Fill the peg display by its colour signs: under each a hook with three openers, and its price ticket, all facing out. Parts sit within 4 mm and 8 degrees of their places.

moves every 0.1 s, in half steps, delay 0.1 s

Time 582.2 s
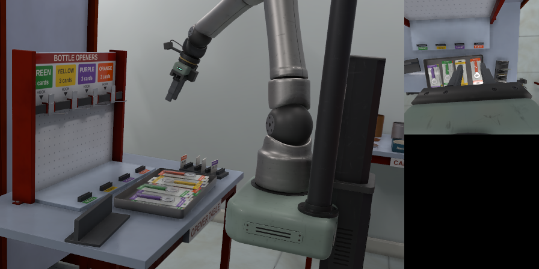C511 R480552656465593511527499596041e548458583

R572514453498496496500
R545510470
R521504486
R508502496498498499500
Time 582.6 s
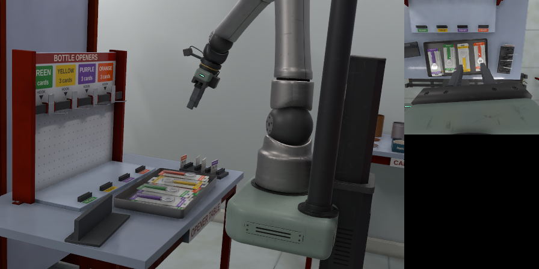C511 R496555645467594510525499597041e553455571

hold
hold
B500501500
B500508500
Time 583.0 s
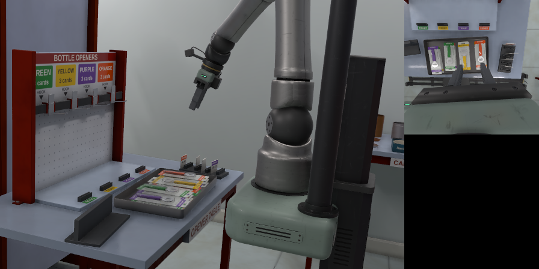C511 R497555644467594509524500597041e553455570

B500519500
B499533500
B499544500
B500553500
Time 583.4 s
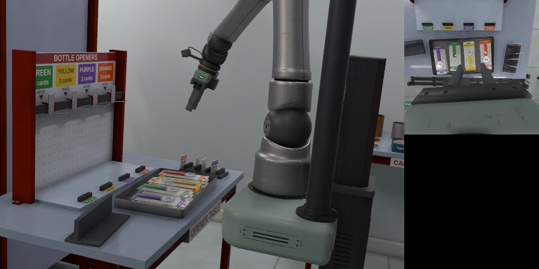C511 R494555635467594508524500597041e551455563

B500558500
B500561499
B500559499
B499555500
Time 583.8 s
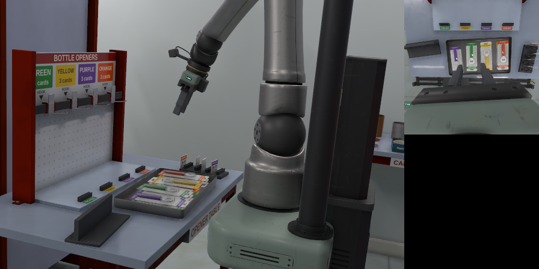C511 R485555610467594509524500597041e542455539

B499547500
B500537500
B500525500
B500512500
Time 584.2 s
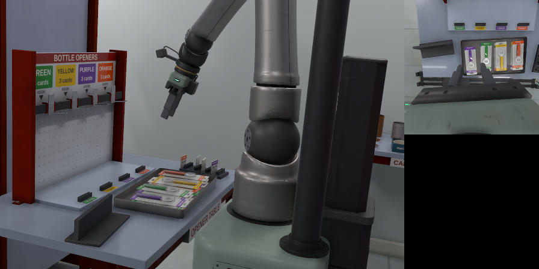C511 R478555592467594509524499597041e535455519

hold
hold
hold
hold
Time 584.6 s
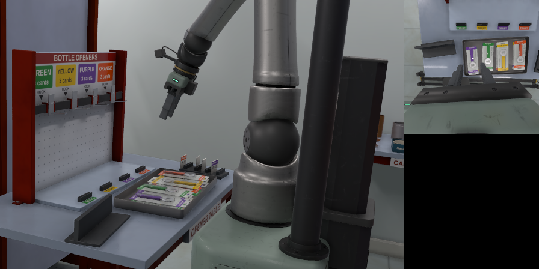C511 R478555591467594509524500597041e534455516

hold
R500502500
R500508500e500508500
R500518500e500518500
R500528500e501530498
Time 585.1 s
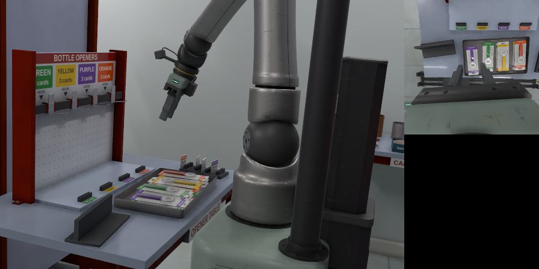C511 R478557590467594509524500597041e534455516

R500538500e500538500
R500548500e497542503
R500550500e499542504
R500546500e500542503
